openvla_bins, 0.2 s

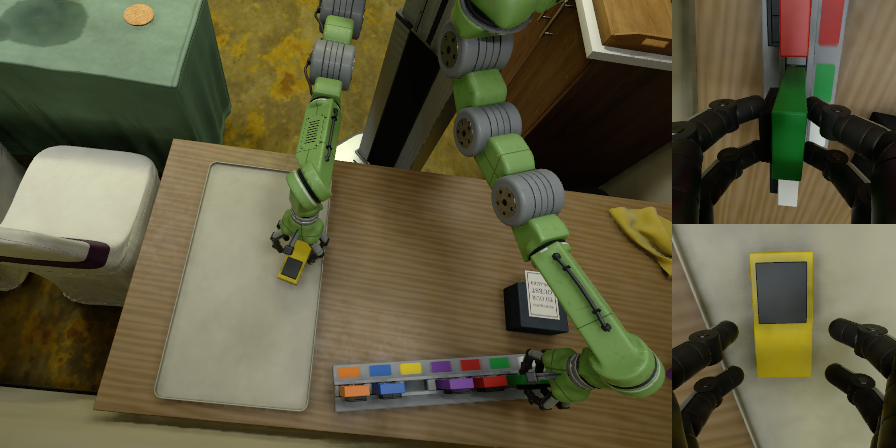R -92 60 964, -16 53 83, -93 -35 4, 61, tips 19 -38 146, 18 39 147, -18 39 146, -18 -39 146. L 412 327 816, -10 46 88, -6 -89 46, 23, tips 18 19 146, 18 -20 146, -18 -20 146, -18 19 146. Base. Camera 981, 10 -37 -92

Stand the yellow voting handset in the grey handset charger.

129 131 142 128 128 128 120 128 130 128 128 126 128 128 126 128 128 130 128 129 129 134 130 132 125 17 128 128 128 128 128 128 128 128 128 128 128 128 128 128 128
